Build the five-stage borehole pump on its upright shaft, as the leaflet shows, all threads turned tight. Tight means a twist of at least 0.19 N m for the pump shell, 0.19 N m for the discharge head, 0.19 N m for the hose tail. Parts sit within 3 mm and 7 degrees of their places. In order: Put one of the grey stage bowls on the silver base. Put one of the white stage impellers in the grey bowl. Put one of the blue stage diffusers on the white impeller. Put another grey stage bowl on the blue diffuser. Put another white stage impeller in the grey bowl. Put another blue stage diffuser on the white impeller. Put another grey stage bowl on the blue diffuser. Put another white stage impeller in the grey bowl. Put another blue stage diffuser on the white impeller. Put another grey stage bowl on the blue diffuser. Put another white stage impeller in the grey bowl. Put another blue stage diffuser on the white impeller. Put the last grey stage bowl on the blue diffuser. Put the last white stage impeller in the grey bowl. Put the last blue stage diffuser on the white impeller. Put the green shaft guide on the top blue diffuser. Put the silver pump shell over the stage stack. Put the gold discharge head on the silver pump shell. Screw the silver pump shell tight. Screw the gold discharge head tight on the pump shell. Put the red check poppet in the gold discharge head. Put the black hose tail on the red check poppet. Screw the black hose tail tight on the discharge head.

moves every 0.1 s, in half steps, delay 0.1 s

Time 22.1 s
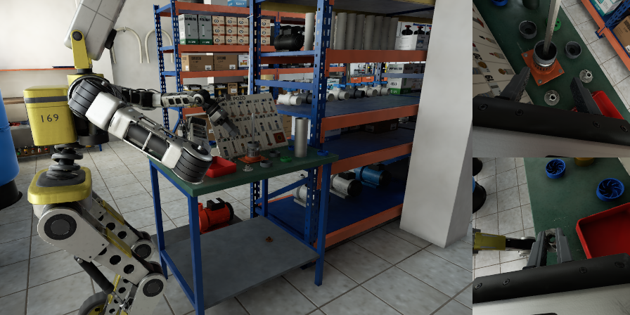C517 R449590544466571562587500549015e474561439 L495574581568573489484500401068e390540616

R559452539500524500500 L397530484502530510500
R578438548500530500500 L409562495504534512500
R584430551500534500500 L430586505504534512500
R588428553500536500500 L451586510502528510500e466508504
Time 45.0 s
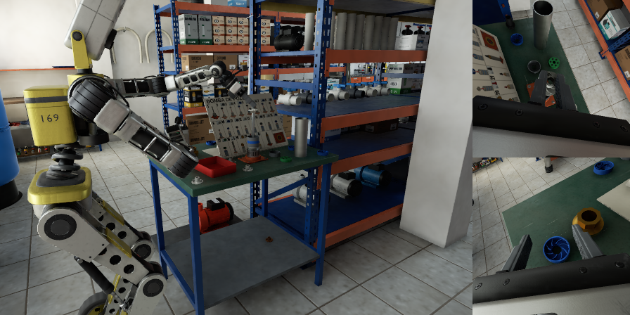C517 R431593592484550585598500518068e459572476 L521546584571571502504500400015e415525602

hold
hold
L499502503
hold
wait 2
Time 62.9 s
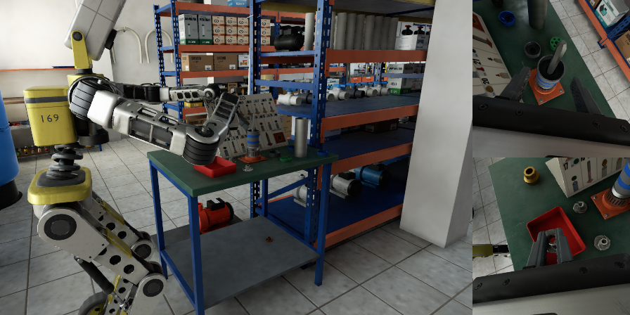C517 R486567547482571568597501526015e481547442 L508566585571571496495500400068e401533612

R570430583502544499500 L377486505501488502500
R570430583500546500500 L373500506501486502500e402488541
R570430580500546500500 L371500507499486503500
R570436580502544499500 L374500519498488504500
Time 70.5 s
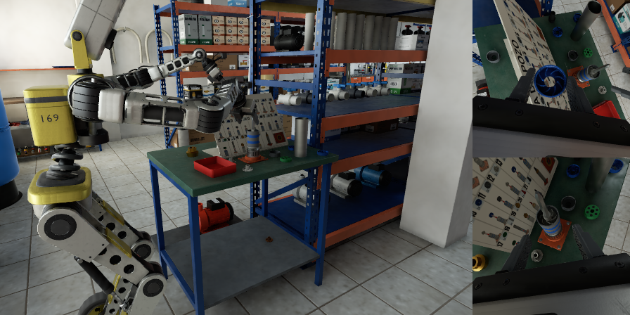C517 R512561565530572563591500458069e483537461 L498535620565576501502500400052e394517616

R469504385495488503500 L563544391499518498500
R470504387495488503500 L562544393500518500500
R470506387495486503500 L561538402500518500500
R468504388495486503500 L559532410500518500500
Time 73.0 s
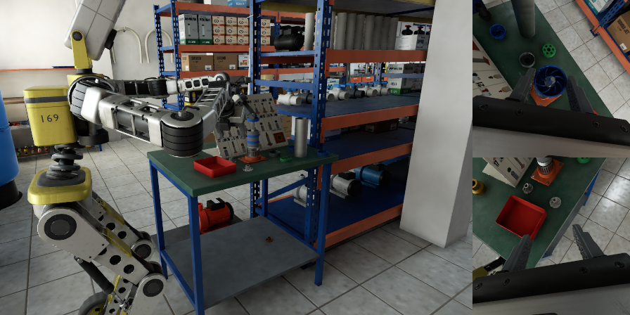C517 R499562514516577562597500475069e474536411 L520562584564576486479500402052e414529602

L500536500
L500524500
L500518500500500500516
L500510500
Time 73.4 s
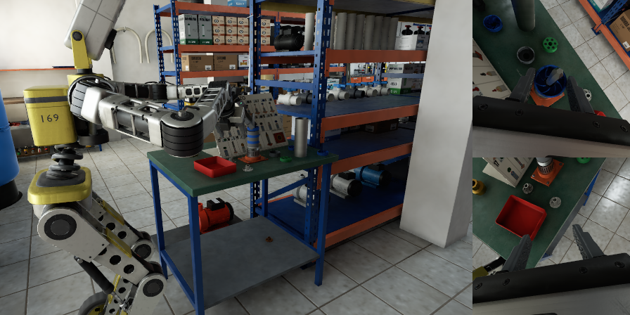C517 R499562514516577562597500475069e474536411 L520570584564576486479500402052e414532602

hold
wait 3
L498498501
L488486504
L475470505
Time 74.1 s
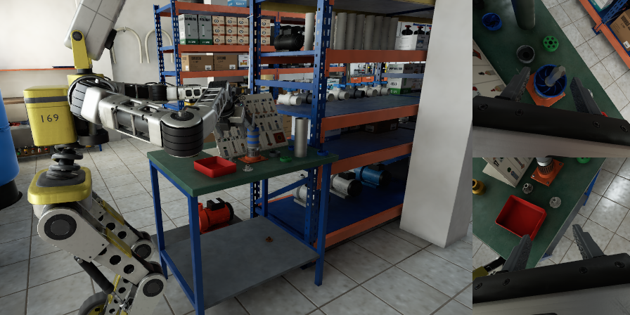C517 R499562514516577562597500475069e474536411 L520570584564576486479500402068e413532603

L457450505
L440438505500502500500
L426430498500506500500
L416432488499510503500
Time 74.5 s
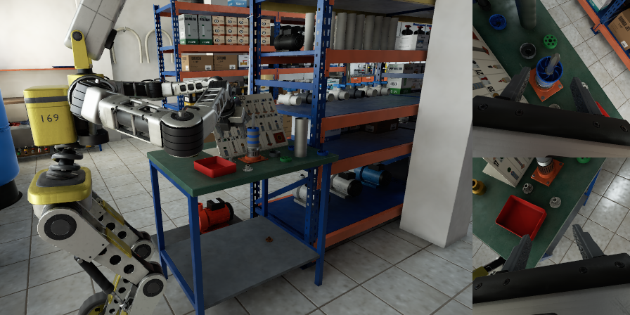C517 R499562514516577562597500475069e474536411 L510559585564575486478500402068e403527611

L410432480499514503500
L409434478499514503500
L409434478500514500500e438472526
L409436478501514502500e438468523
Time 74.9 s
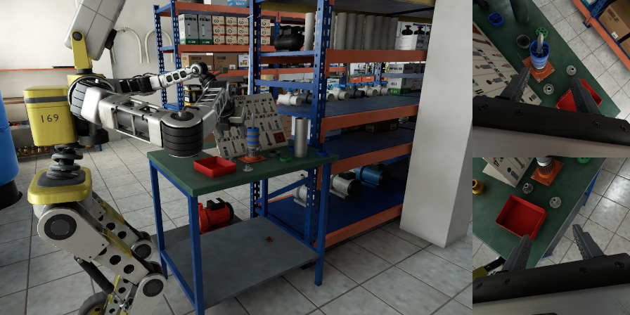C517 R499562514516577562597500475069e474536411 L491545582562576480470500405068e390522618

L412438478499514503500
L420442480499514503500
L438456485498510501500
L459472490498508501500
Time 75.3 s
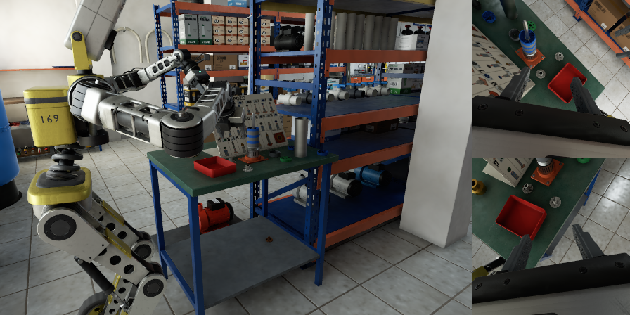C517 R499562514516577562597500475069e474536412 L473532578560576475461501408068e380517621

L481486494
hold
hold
L500500500
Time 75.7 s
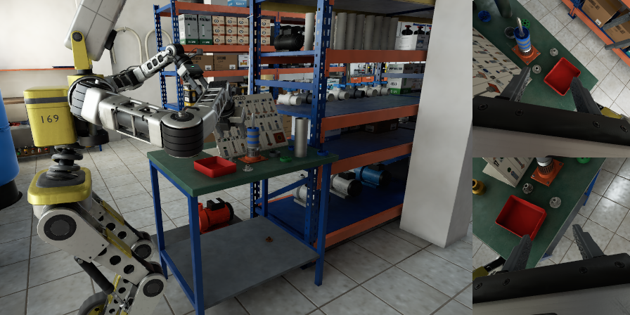C517 R499562514516577562597500475069e474536412 L469530576559576473459500409068e379517621

hold
B500500496
B500500488
B500500478
R501500497 L502500499 B500500469
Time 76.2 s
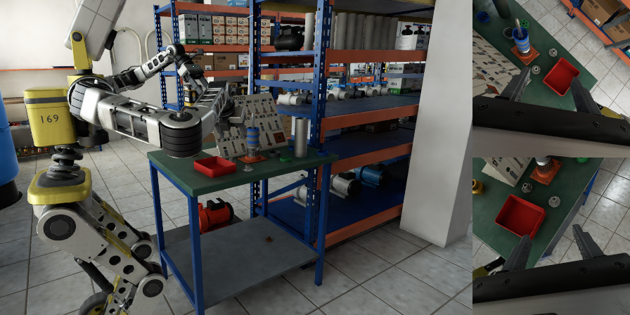C517 R499562511517577562596500473069e471536408 L471530574558576472457500410068e383517621

B500500461
B500500453
B499500446
L501500497 B499500439
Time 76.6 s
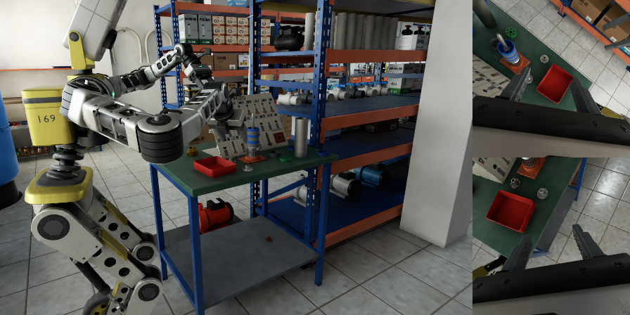C517 R500562496525577559592500461069e459536396 L481530562554576465446500416068e400517619

R499500498 B500500433
B500500428
B500500424
L500500500 B499500421
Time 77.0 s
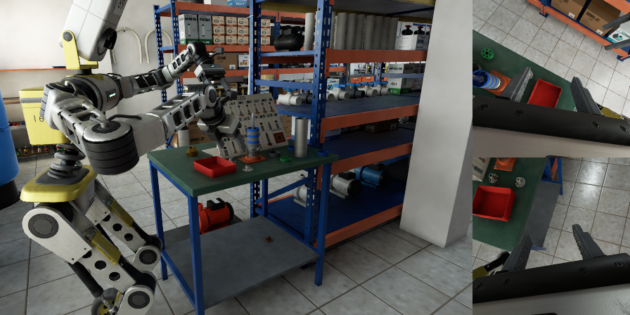C517 R498562470536577553582500443069e436536380 L492530539546577455430499429068e426517611

B499500418
B499500417
R501500497 B500500417
B500500417
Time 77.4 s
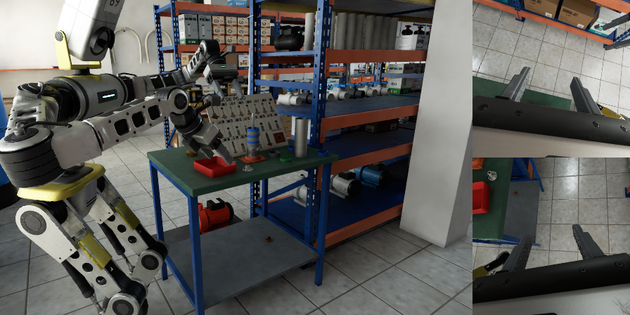C517 R488562441548577543566500425069e407536369 L500530509533577445415500448068e453517595

R500500500 B500500419
B499500421
B499500425
B500500429
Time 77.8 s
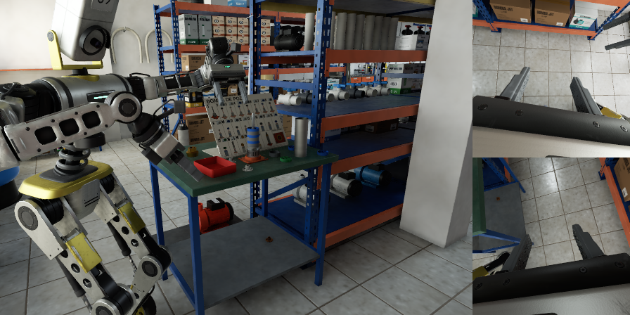C517 R473562416557577530547500411069e376536365 L500530479519577439405499470068e474517574

B500500435
B500500441
R501500502 B499500448
B500500455
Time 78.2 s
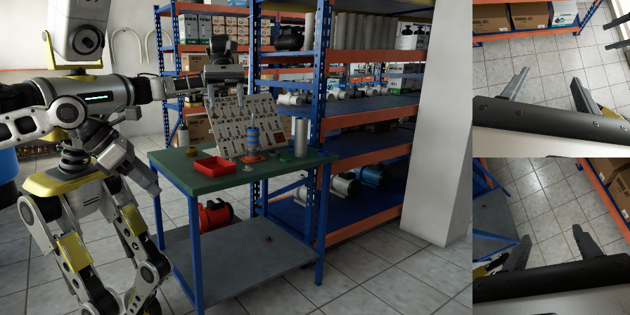C517 R456562399561577519529500404069e353536367 L495530456507577436401500488068e487517555

L501500502 B500500464
L501500502 B500500472
B500500481
R501498502 L499500503 B500500490
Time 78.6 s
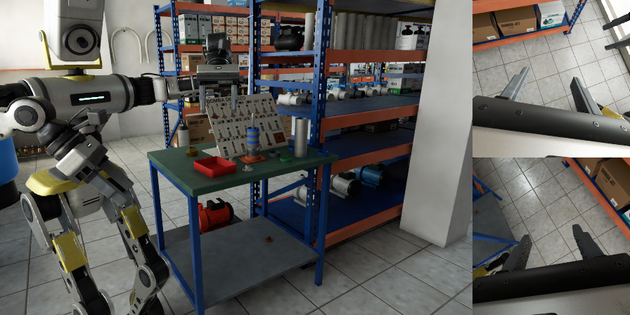C517 R446562391563577512519500402069e342536369 L490530444501577436400500498068e492517545

B498500494
L501500502 B492500488
R500500500 B484501475
R497500499 L497498499 B476501461
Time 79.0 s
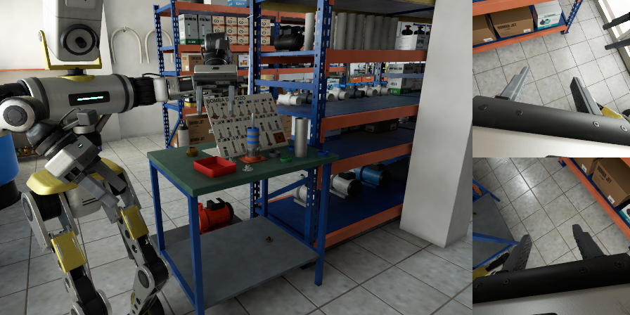C517 R442562390563577510516500401069e335536373 L487530442499577436400499502068e492517542

L497498499 B469501449
B462502440
R497498499 L497498499 B457503432
B454503427
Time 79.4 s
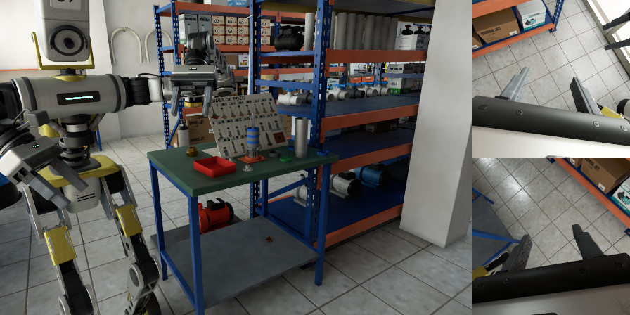C517 R414562390564577500500500400069e304536392 L467530434488577437402499517068e487517532

B453503424
B453503423
L500500500 B454503425
B457503430
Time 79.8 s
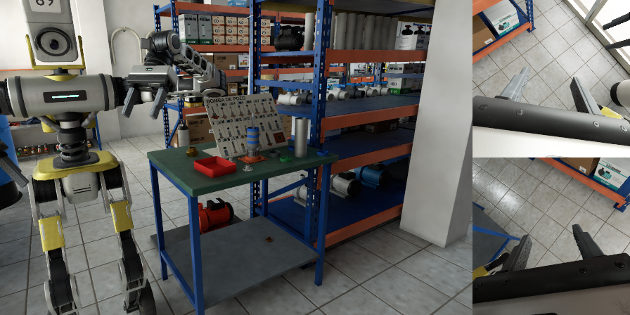C517 R376562399563577486478500403069e269536425 L437530429475577441408500539068e479517520

B461503438
B467502447
L503502501 B474501457
R502502499 B482501469
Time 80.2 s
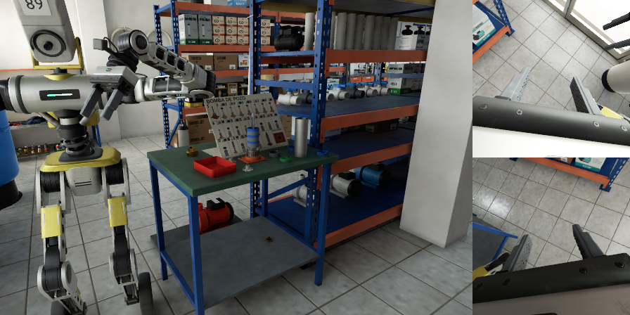C517 R348562411559577475461500408069e249536454 L414529431465576446416500555068e472517513

B490500483
R504502499 L504500499 B496500498
B498500514
L503500501 B497500529
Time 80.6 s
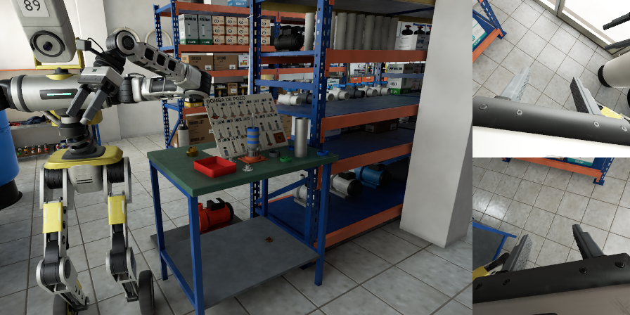C517 R342562415558577473457500410069e247536458 L409530432463577448418500558068e471517514

R503498501 L502500503 B495500544
R503498501 B493499556
L501500502 B491499566
L501500502 B490499571
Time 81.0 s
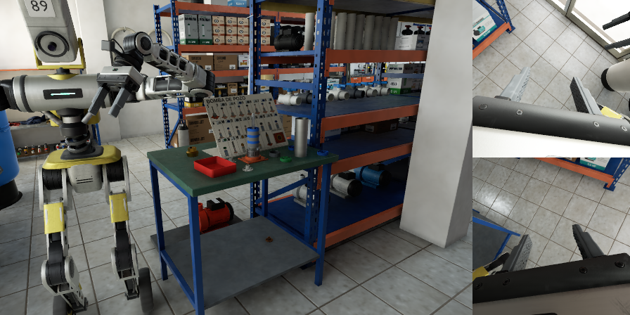C517 R360562418561577481470500404069e261536446 L423530444470576443411500546068e472517537

R501500502 B490500572
B491500568
B492500561
R499500498 B494499551
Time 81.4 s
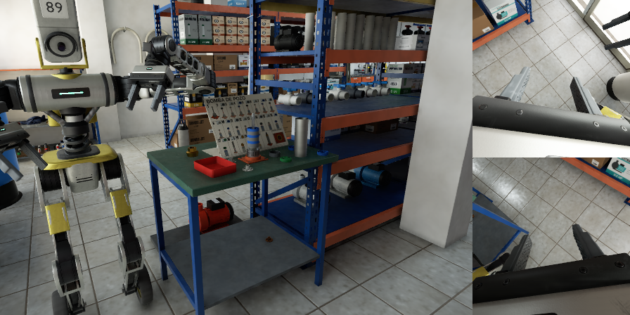C517 R383562428564577494491500400069e280536434 L440530467483576438404500526068e469517567

L499500498 B495499538
B497500522
R497500499
R496500498 L498500497
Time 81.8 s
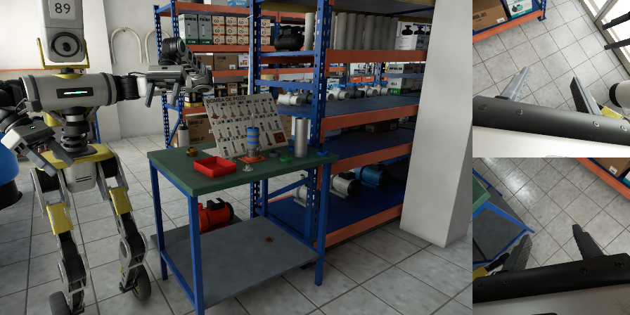C517 R393562434564577500501500400069e288536431 L446530478489576436401500517068e466517577

hold
hold
hold
hold
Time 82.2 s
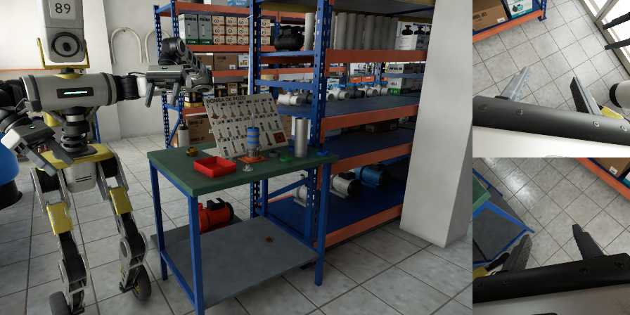C517 R393562433564577500500500400069e287536431 L446530477489576437401500517068e466517576

hold
R492502510499490503500 L506500523500492500500
R483504521499478506500 L513500550502484499500
R472506537498460511500 L519498584502474499500
R463508548499448516500 L525498609503466501500
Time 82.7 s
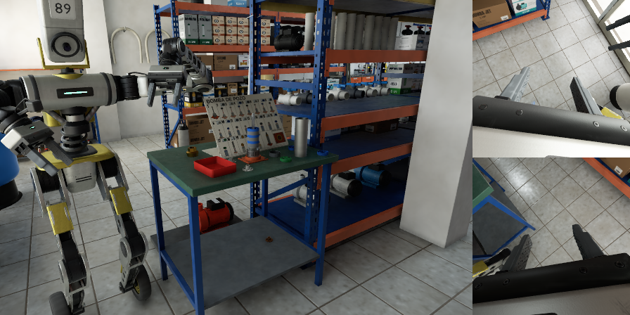C517 R390563436562579507511500401069e286536431 L447530484494577436400500509068e465517586

R459508553496442515500 L530498623503462501500
R459508550493444515500 L531498629504462499500
R467508537494456512500 L530500630506460501500
R478506525496470508500 L530500630504460502500
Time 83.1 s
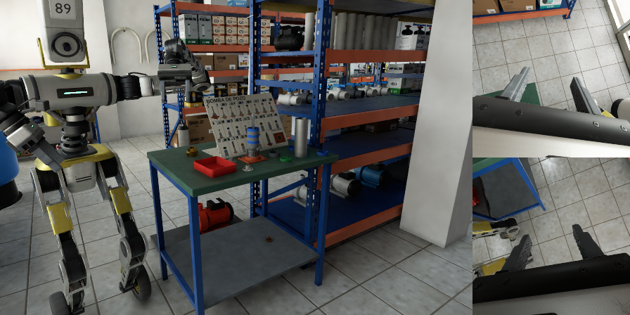C517 R382564447546585526550499413069e287535431 L454529511512578438402500481068e456519611

R489504512 L531500632504460502500
R496500505501496502500 L531498632506460501500
R500500500e500500500 L531498632504460502500e415528581
Re504498499 L531498632504460502500
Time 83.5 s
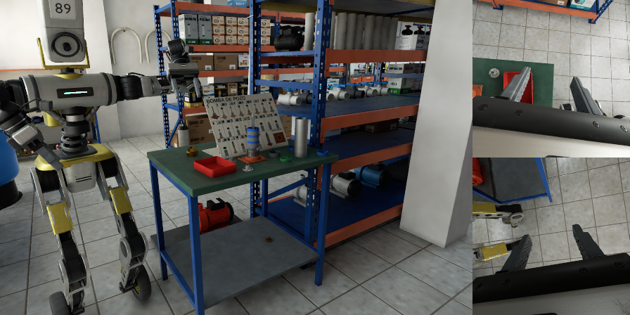C517 R380565449541586529558500418069e287535431 L460529538529579446412500453068e439523632

L529500633504460502500
L529500633503460501500
L532502634500462500500
L534504633499464498500e411536530
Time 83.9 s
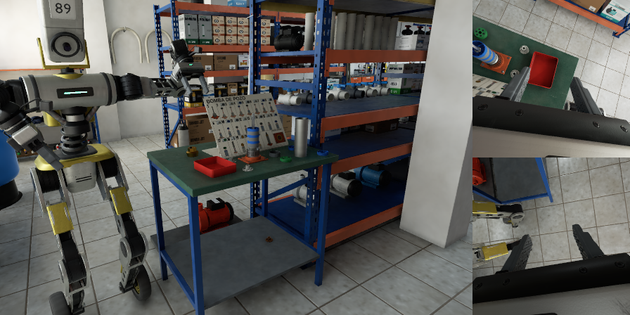C517 R380565449541586529558500418069e287535431 L466529566542580458429500430068e418530643

L535506631498466497500e420536519
L535508631499466496500e430532512
L535508631498466494500
L535508631497466492500
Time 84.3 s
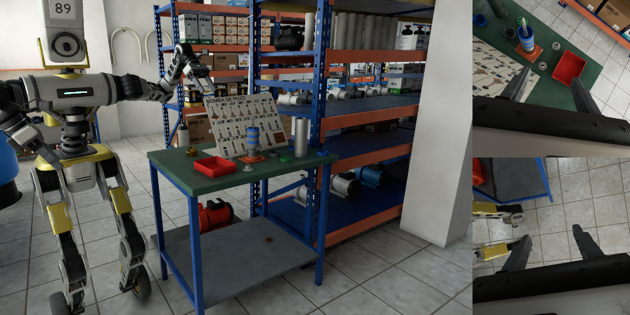C517 R380565449541586529558500418069e287535431 L473530595553578468449500414068e403537646

L535508631497468492500
L535508631497468492500e473522497
L537508630499466491500e499534491
L537510630500466493500e504528492
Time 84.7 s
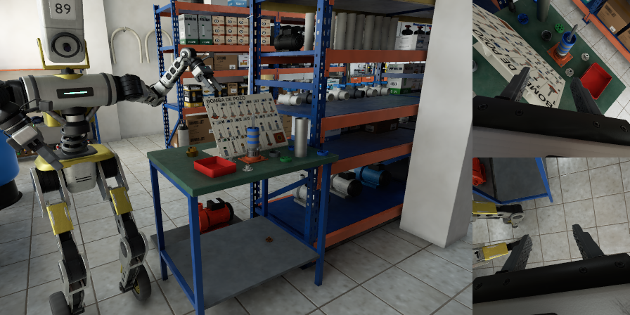C517 R380565449541586529558500418069e288535431 L481532623564574480471499404068e396543645

L537520627501466494500e502512496
L540530624501466494500e510518493
L546552612501464497500e524528488
L553570597501464502500e525522490
